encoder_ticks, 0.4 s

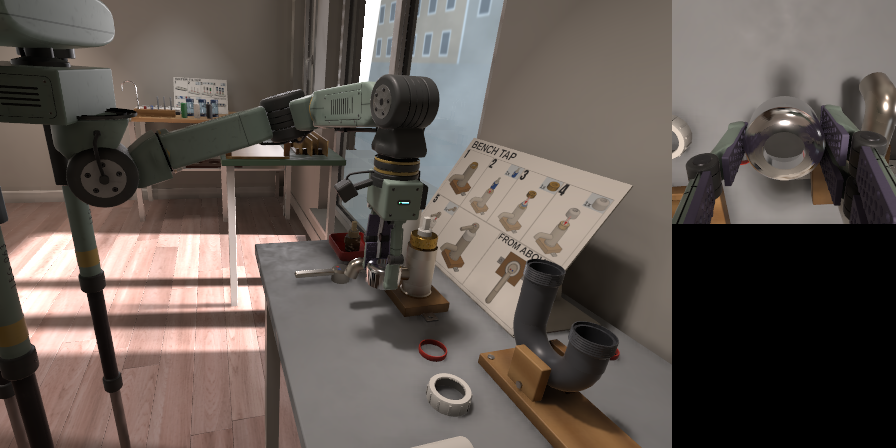R joints -22 106 81 91 74 98 104, 707 -226 121, 0 -1 -100, -9 100 -1, 52. Torso joints 601. Base. Camera 546 -754 402, 14 92 -37, 99 -13 7
1793,3253,2968,3081,2888,3165,3229,52,601,0,0,2048

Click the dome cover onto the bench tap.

1784,3303,2945,2885,2878,3253,3381,43,601,0,0,2048
